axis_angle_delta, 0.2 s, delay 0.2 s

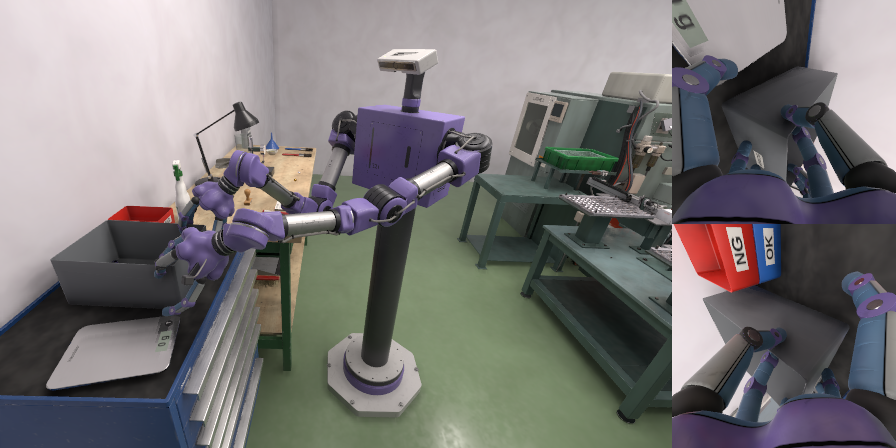R 740 -315 116, 55 -40 -74, 13 91 -39, 101, tips 0 -8 179, 108 0 179, 2 112 177, -13 4 178. L 892 -147 118, 50 -68 -54, 81 14 57, 85, tips 0 7 177, 92 0 179, 0 -98 178, -18 0 180. Camera 1136 573 610, -70 -55 -46, -64 77 5

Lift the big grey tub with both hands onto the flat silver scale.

right position: 0.1 0.3 1.4; rotation: -0.37 -0.79 -0.49 0.3; gripper: 8.6; thumb: 0.0 1.7 -0.9; index: 0.0 0.0 0.0; middle: -0.1 -0.6 0.2; ring: 0.2 -0.6 -0.1
left position: -0.3 -0.5 1.2; rotation: -0.93 -0.36 -0.01 0.5; gripper: 8.7; thumb: 0.0 0.9 0.5; index: 0.0 0.0 0.0; middle: 0.0 0.6 0.2; ring: 1.1 0.0 -0.5
